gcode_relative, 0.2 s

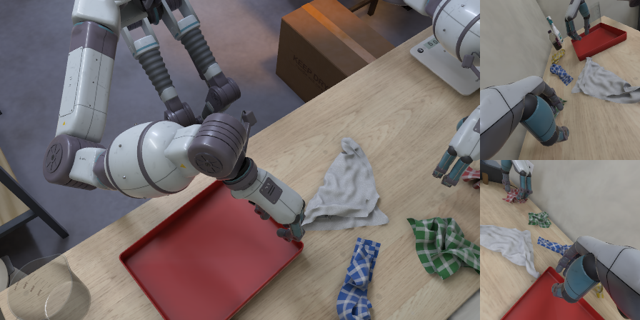R 844 -224 980, 0 1 -100, 93 38 0, 27, tips 22 34 153, 30 81 154, 6 82 154. L 959 181 966, 0 0 -100, -37 93 0, 41, tips 21 -28 153, 29 -88 155, 6 -89 155. Base. Camera 1067 -472 1790, -41 29 -87, 58 81 0

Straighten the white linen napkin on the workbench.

T1 G91 G1 X0.0 Y0.0 Z0.0 A0.0 B0.0 C0.0 S26.9
T2 G91 G1 X-1.6 Y-16.6 Z-3.9 A0.0 B0.0 C0.3 S40.6
